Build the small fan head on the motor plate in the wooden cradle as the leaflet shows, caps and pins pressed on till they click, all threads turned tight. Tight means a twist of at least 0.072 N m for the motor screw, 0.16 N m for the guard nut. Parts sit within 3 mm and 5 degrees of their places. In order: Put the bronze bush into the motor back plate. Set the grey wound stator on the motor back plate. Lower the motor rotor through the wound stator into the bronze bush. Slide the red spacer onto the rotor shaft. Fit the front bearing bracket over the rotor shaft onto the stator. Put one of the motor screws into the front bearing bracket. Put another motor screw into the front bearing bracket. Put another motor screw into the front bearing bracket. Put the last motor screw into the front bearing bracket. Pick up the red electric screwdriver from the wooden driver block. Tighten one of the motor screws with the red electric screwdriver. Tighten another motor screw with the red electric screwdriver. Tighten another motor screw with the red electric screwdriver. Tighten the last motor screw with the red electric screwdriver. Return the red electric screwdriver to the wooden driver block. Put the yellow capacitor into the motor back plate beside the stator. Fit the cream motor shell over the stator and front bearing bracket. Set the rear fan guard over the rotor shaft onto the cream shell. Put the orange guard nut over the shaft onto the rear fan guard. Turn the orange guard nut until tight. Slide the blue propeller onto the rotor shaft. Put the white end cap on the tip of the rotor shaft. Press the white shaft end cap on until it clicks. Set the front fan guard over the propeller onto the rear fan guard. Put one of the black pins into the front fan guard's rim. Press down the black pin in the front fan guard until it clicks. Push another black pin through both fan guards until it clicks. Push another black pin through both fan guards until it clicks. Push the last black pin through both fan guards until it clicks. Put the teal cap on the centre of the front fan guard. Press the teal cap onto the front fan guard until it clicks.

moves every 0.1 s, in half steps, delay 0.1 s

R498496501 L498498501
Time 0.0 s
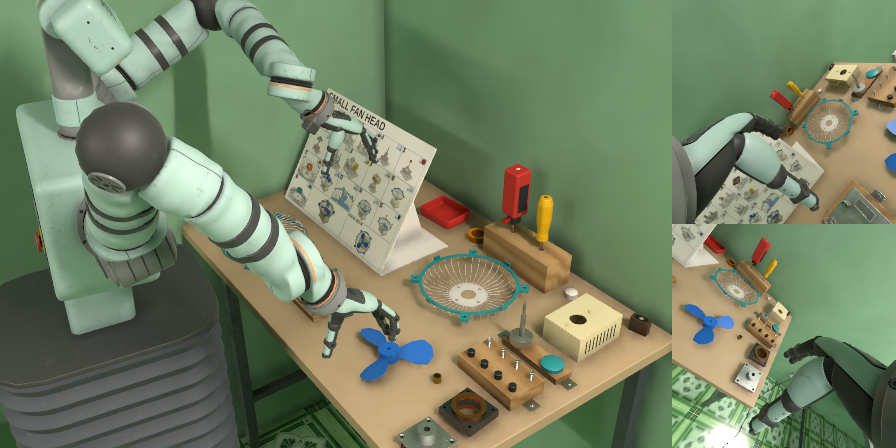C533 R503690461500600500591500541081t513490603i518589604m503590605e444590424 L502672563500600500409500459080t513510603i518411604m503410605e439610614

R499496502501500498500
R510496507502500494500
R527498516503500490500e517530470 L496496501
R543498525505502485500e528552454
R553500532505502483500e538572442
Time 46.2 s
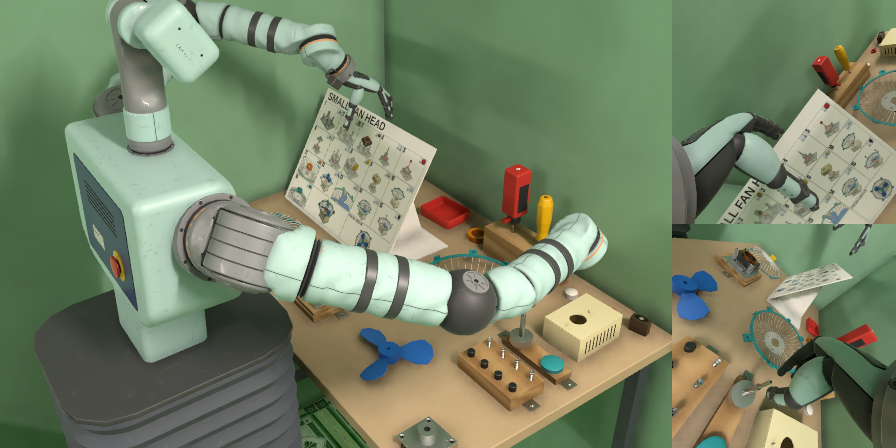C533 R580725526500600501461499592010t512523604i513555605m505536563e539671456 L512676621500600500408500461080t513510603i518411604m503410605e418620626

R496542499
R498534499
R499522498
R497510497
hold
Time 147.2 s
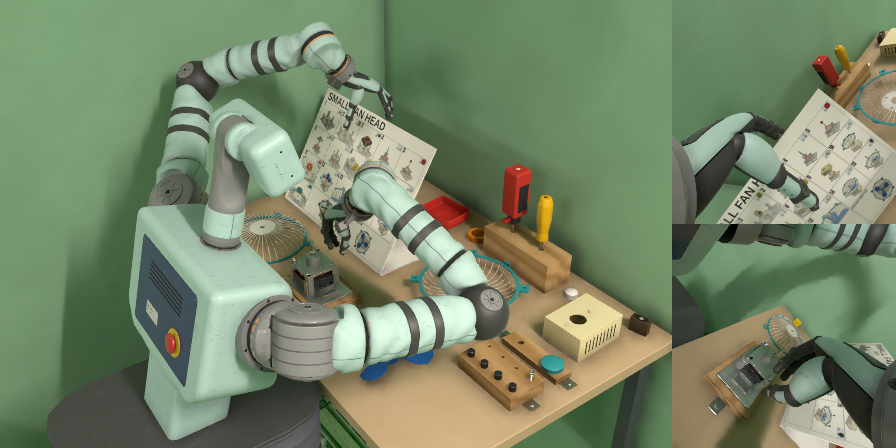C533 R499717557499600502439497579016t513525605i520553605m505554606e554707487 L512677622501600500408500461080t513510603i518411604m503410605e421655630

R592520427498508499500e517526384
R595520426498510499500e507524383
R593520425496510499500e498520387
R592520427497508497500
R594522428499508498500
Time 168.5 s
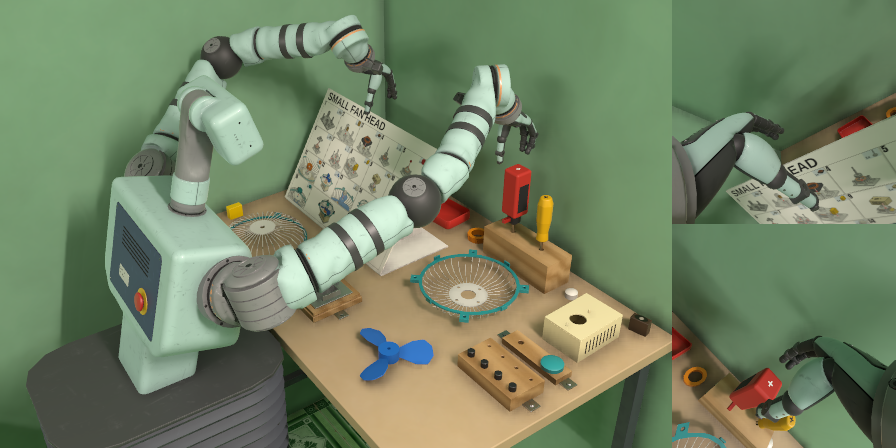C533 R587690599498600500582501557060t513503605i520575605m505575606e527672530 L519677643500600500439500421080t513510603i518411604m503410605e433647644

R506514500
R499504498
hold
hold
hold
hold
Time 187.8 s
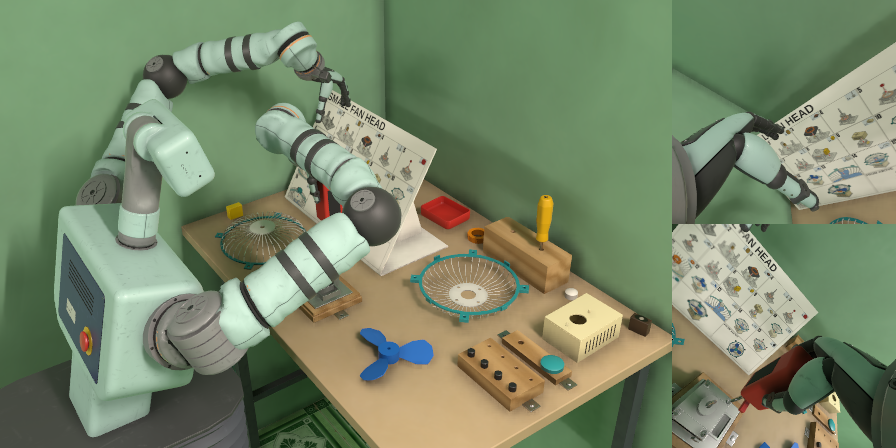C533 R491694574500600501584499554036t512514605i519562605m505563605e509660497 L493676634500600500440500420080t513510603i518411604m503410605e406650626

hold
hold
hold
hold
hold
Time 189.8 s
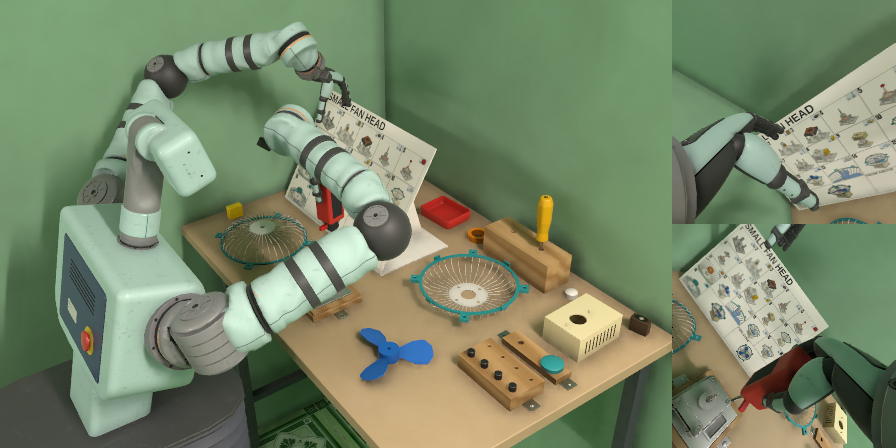C533 R491693574500600500567500575036t512514605i519563605m505563605e513667495 L493677634500600500440500420080t513510603i518411604m503410605e406649626

R499496498502482501500
R499496498
R499498498500500500500
hold
hold
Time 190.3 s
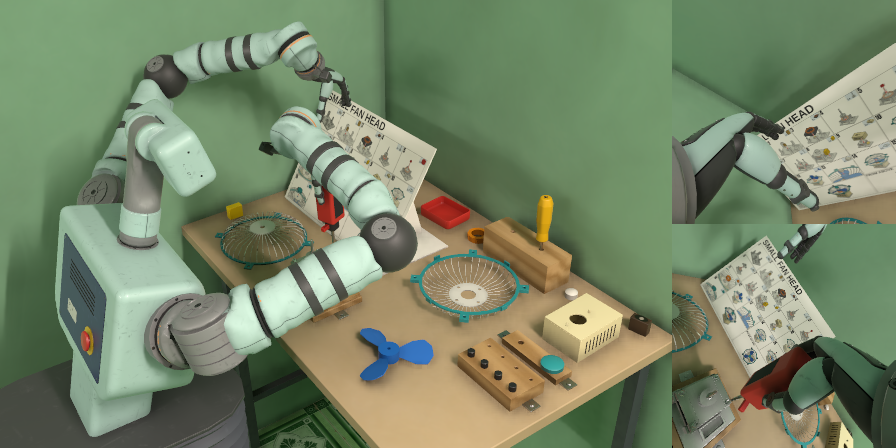C533 R491694574500600501561499580036t512514605i519563605m505563605e515670494 L493676634500600500440500420080t513510603i518411604m503410605e406649626

R499492498500492500500
R499488498500486500500
R499484498500482500500
R499482498500482500500
R499478498
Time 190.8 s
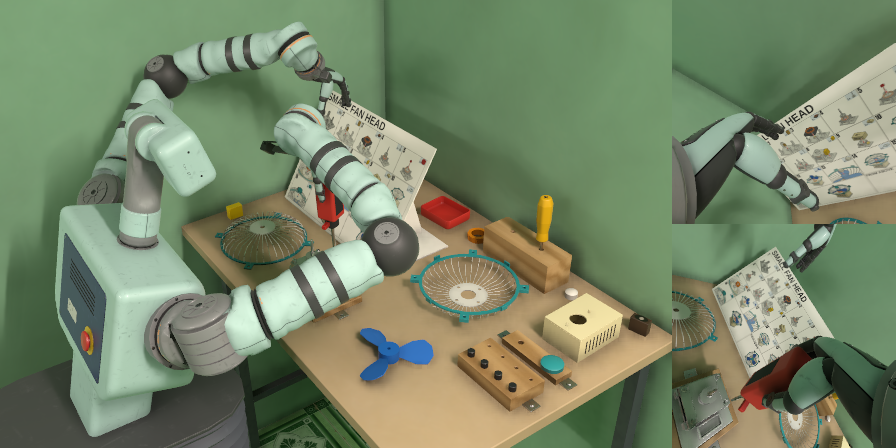C533 R491692574500600501551500586036t512514605i519563605m505563605e515672494 L493677634500600500440500420080t513510603i518411604m503410605e406649626

R499476498
R497482497
hold
R499494498
hold
hold
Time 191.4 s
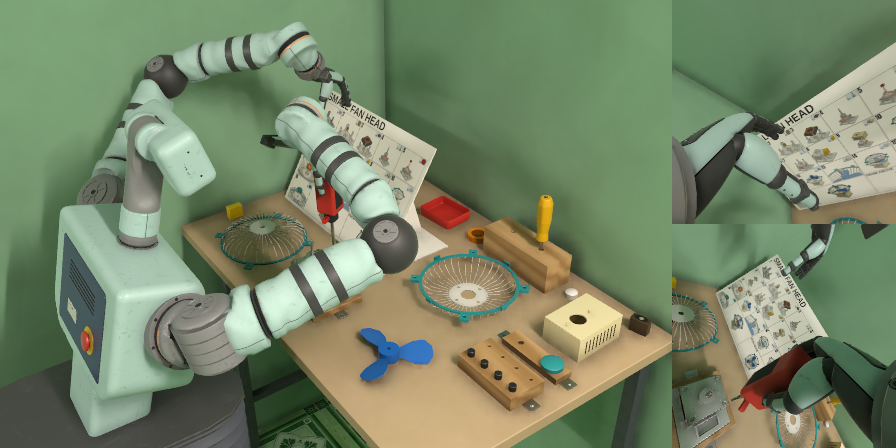C533 R491689574500600501549500587036t512514605i519563605m505563605e515670493 L493677634500600500440500420080t513510603i518411604m503410605e406649626

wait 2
R498508499499498502500
R498520501497498503500
R498522499
R498514499
R499506498
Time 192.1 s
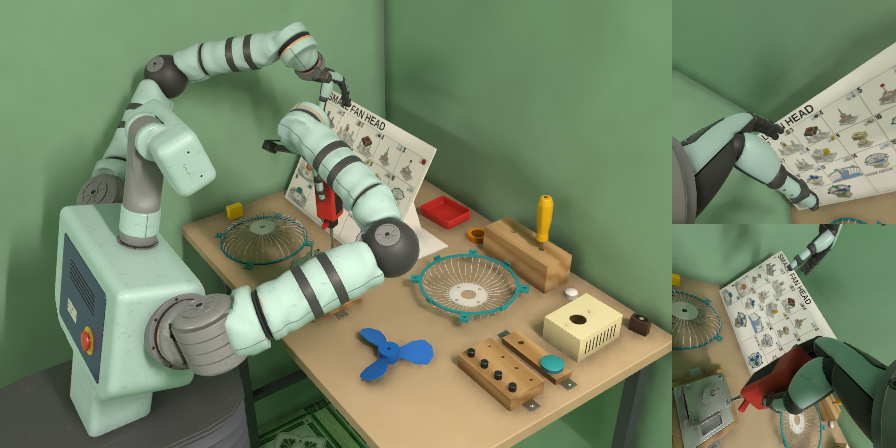C533 R491693575498600499549502587036t512514605i519563605m505563605e516673494 L493677635500600500440500420080t513510603i518411604m503410605e406649626

hold
hold
hold
hold
hold
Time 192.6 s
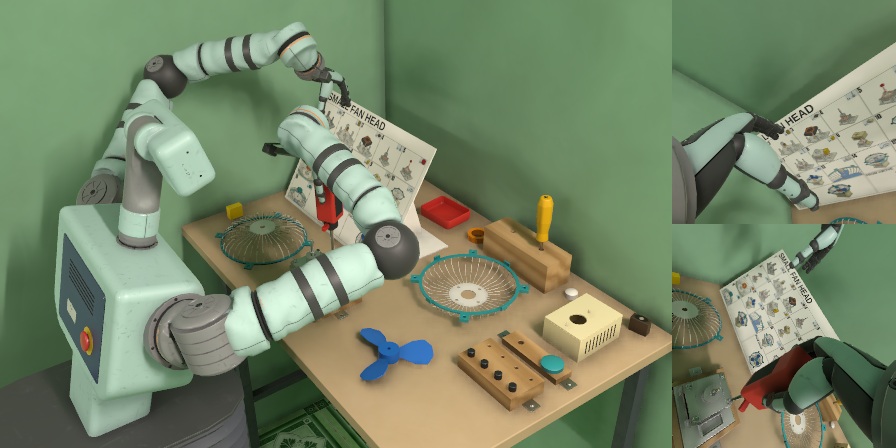C533 R491693575499600499549501587036t512514605i519562605m505563605e516673494 L493677634500600500440500420080t513510603i518411604m503410605e406650626

hold
hold
hold
hold
hold
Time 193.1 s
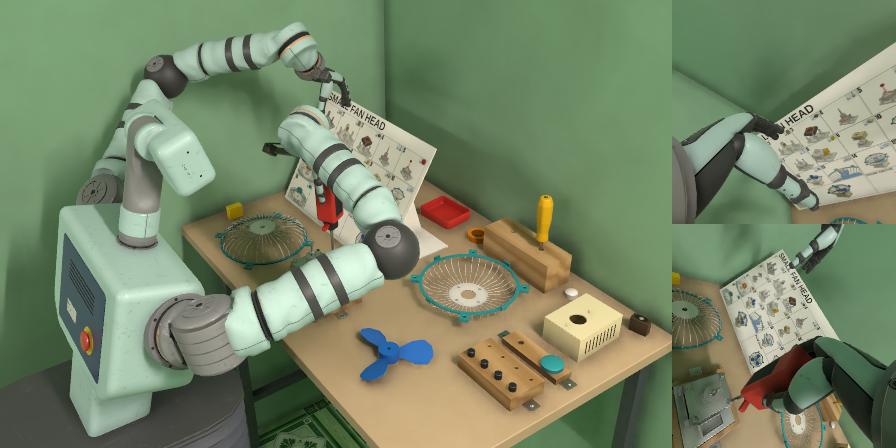C533 R491693575499600499549501587036t512514605i519562605m505563605e516673494 L493677634500600500440500420080t513510603i518411604m503410605e406650626

hold
hold
hold
hold
R499502498
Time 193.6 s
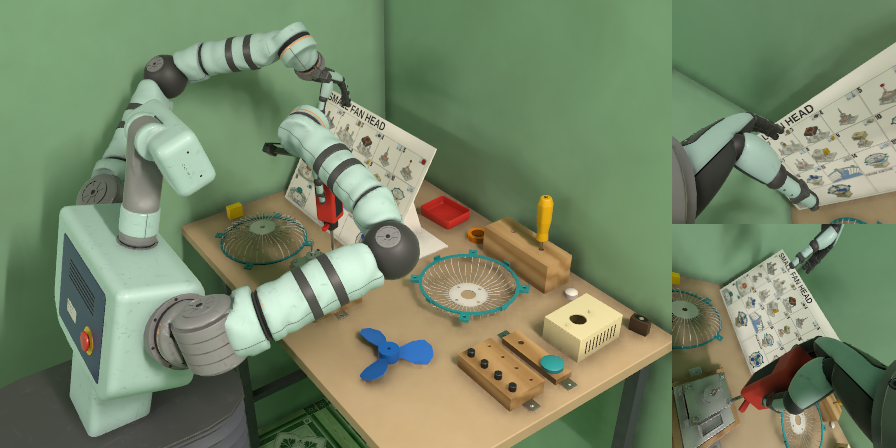C533 R491693575499600499549501587036t512514605i519562605m505563605e516673494 L493677634500600500440500420080t513510603i518411604m503410605e406650626

R499504498
R499506498
R499508498
hold
hold
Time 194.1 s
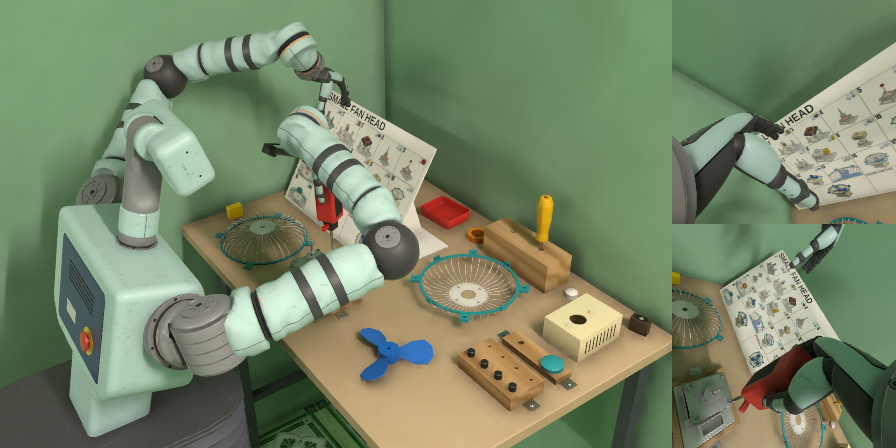C533 R490694575499600500549501587036t512514605i519562605m505563605e516674494 L493676634500600500440500420080t513510603i518411604m503410605e406650626

hold
hold
hold
hold
hold
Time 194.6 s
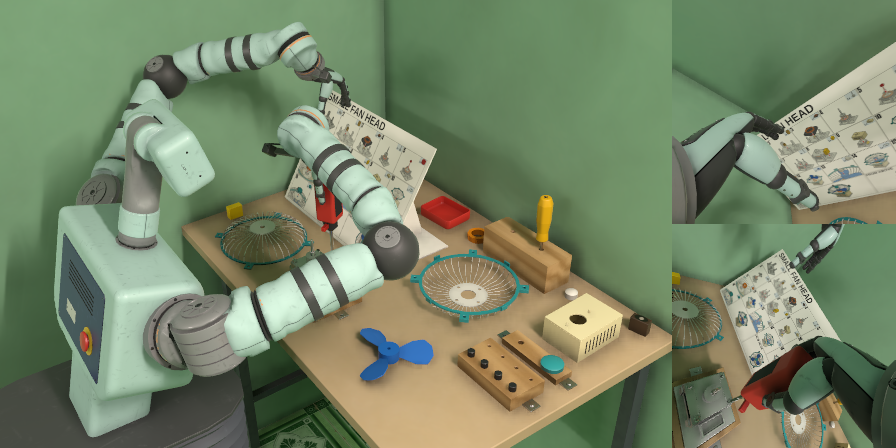C533 R491694575499600499549501587036t512514605i519562605m505563605e516674494 L493677634500600500440500420080t513510603i518411604m503410605e406650626

hold
R499510498
R499508498
hold
hold
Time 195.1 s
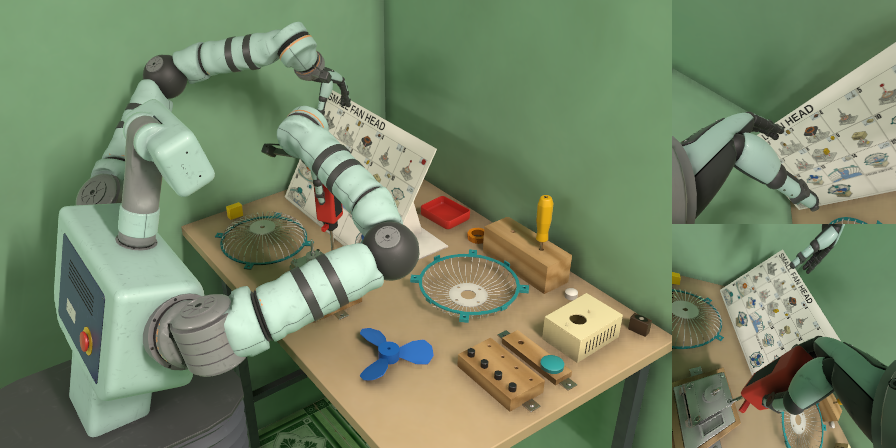C533 R490694575499600499549501587036t512514605i519562605m505562605e516674494 L493676634500600500440500420080t513510603i518411604m503410605e406650626

hold
hold
hold
hold
hold
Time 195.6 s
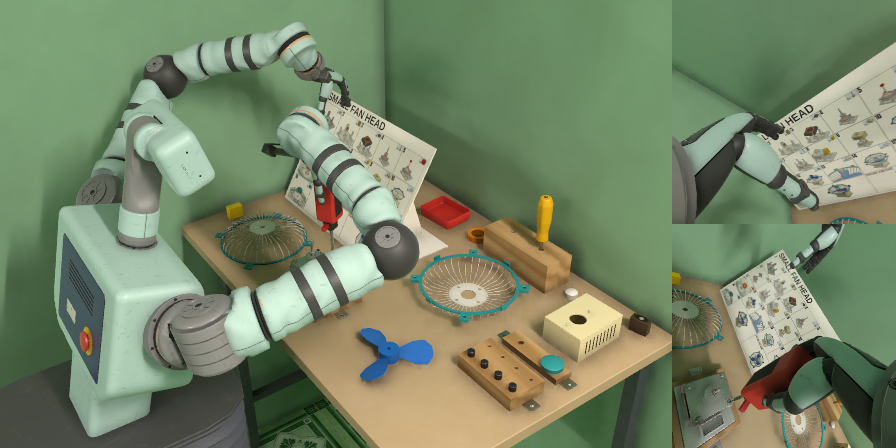C533 R490694575499600499549501587036t512514605i519562605m505562604e516674494 L493677634500600500440500420080t513510603i518411604m503410605e406650626

Rt504532490m500484494
hold
hold
hold
hold
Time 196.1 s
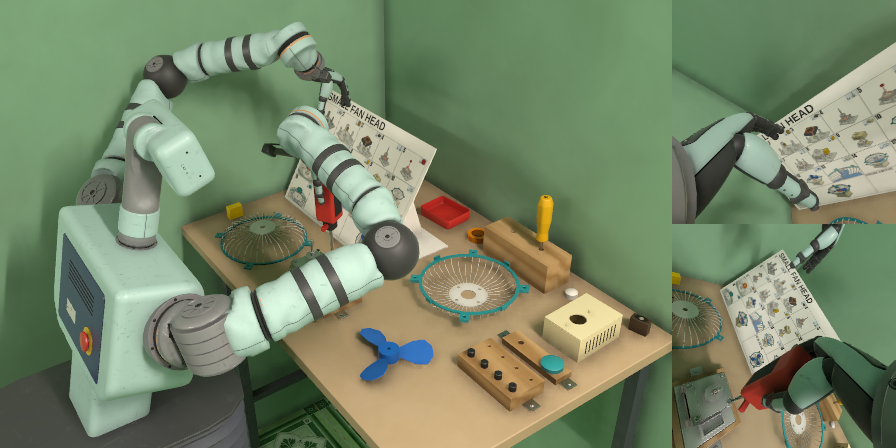C533 R490694575499600499549501587036t513514605i519562605m506562604e516674494 L493676634500600500440500420080t513510603i518411604m503410605e406650626

R501510498
hold
R501508498
hold
R500508500
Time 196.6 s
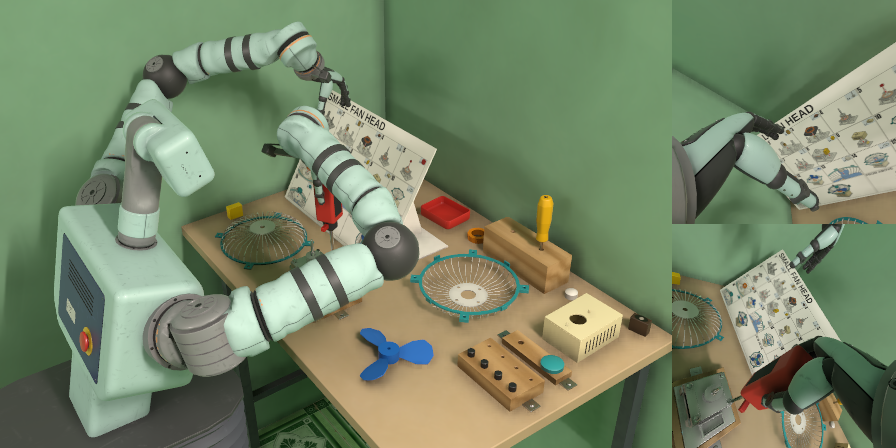C533 R491694575499600499549501587036t513514605i519562605m506562604e516674494 L493676634500600500440500420080t513510603i518411604m503410605e406650626

hold
hold
hold
hold
hold
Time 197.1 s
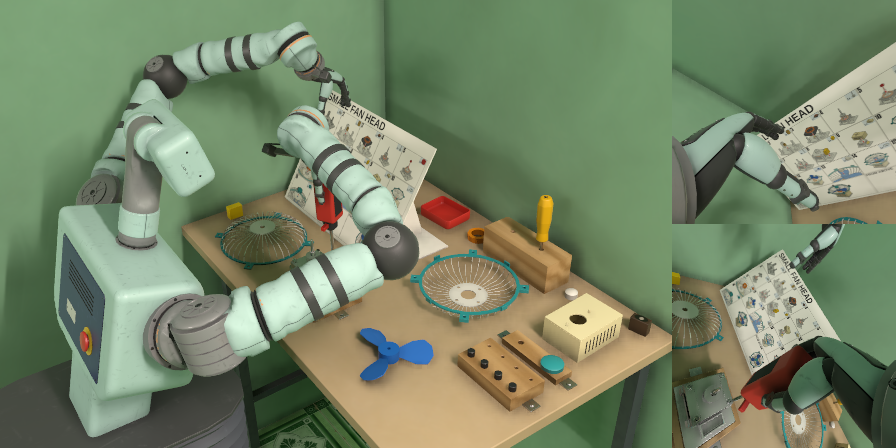C533 R491694575499600499549501587036t513514605i519562605m506562604e516674494 L493676634500600500440500420080t513510603i518411604m503410605e406650626

hold
hold
hold
hold
hold
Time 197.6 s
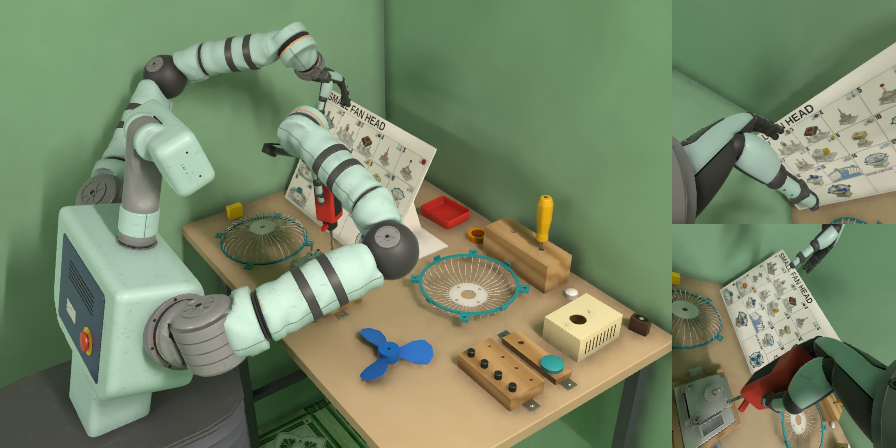C533 R491694575499600499549501587036t513514605i519562605m506562604e516674494 L493676634500600500440500420080t513510603i518411604m503410605e406650626

hold
R501510498
hold
R499508498
hold
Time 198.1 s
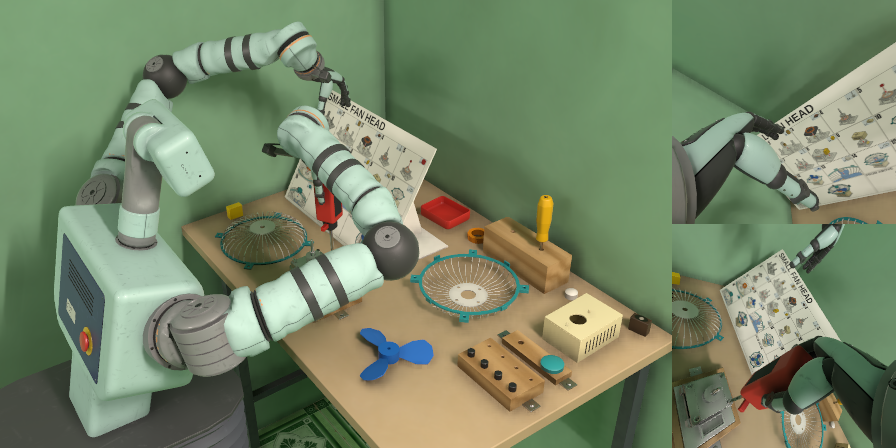C533 R491694575499600499549501587036t513514605i519562605m506562604e516674494 L493676634500600500440500420080t513510603i518411604m503410605e406650626

hold
hold
hold
hold
hold
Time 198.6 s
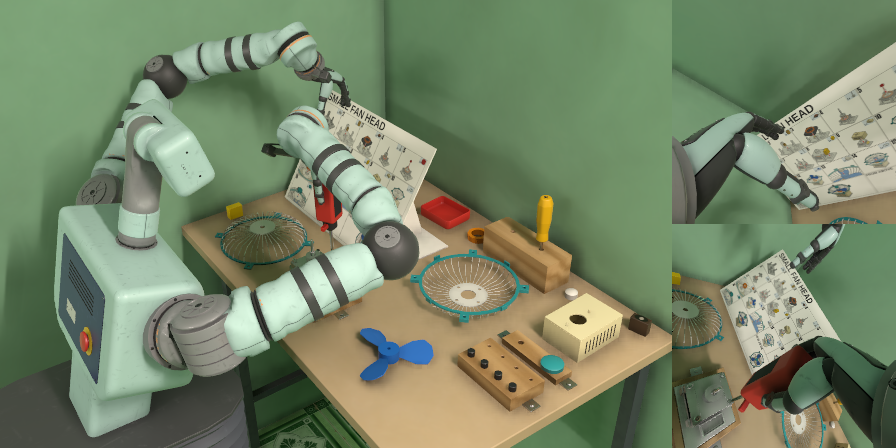C533 R490694575499600499549501587036t513514605i519562605m506562604e516674494 L493676634500600500440500420080t513510603i518411604m503410605e406650626

hold
R501504498
R501500498
R501498498t502532490i500486497
R501498498500498500500
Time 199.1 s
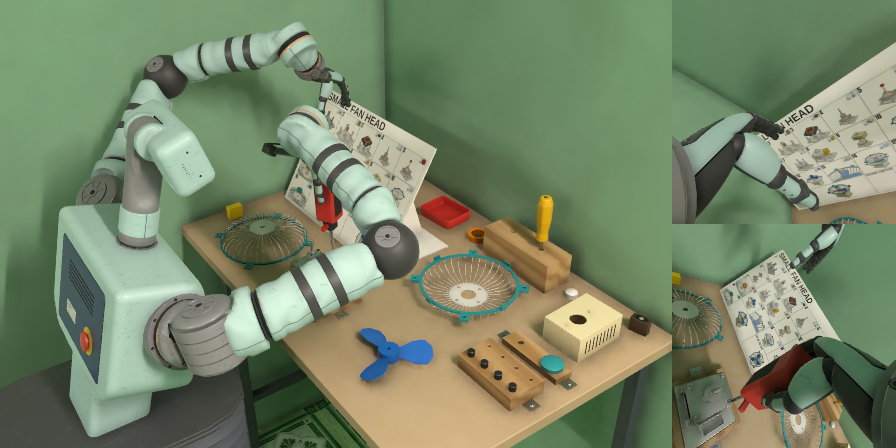C533 R491693575498600499549502587036t513514605i520562605m506562604e516673494 L493677634500600500440500420080t513510603i518411604m503410605e406650626

R499498498500488500500
R497496497500476500500
R498496499502470501500
R498496499502468501500
R497496497500468500500
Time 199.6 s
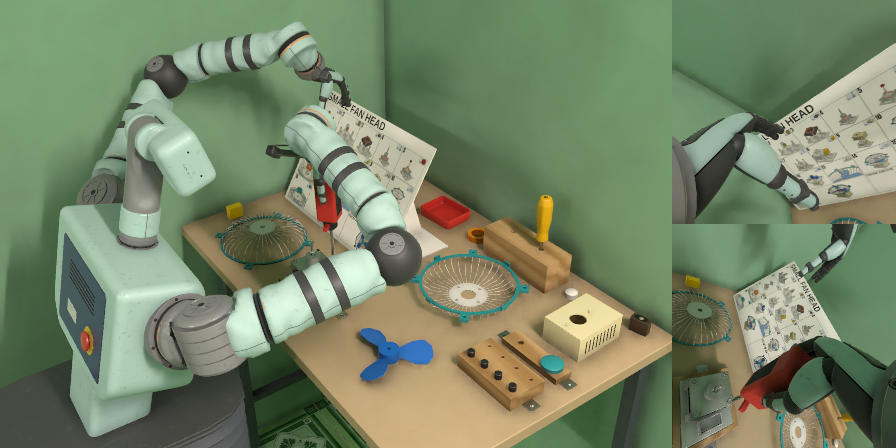C533 R491693575498600499532501595036t512514605i521562605m506563604e517679493 L493677634500600500440500420080t513510603i518411604m503410605e406649626

R499496498500474500500
R499496498500486500500
hold
hold
R499494498500492500500
